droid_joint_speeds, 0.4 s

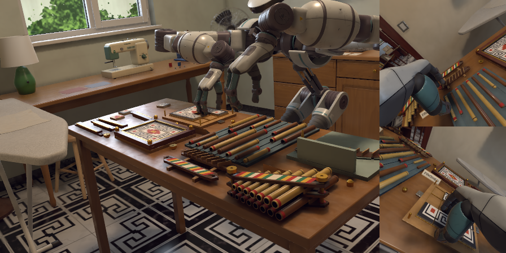R joints 136 27 -97 126 57 -85 95, 633 74 832, 0 0 -100, 99 12 0, 60, tips 21 17 153, 30 99 155, 5 96 155. L joints 149 71 -97 93 83 -67 24, 816 507 977, 0 0 -100, -100 -1 0, 58, tips 22 -19 153, 30 -97 155, 6 -97 155. Torso joints 237. Base. Camera 1543 1336 1265, -50 -81 -31, -82 56 -10

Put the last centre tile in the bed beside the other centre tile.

[0.12, 0.08, 0.06, -0.09, 0.18, -0.12, 0.06, 0.52, 0.000, 0.006, 0.000, 0.000, -0.003, 0.000, 0.002, 0.001, 0.000, 0.00, 0.00, 0.00, 0.00, 0.00, 0.00, 0.00, 0.51, 0.000, 0.000, 0.000, 0.000, 0.000, 0.000, 0.000, 0.000, 0.000, 0.000, 0.000, 0.000, 0.000]
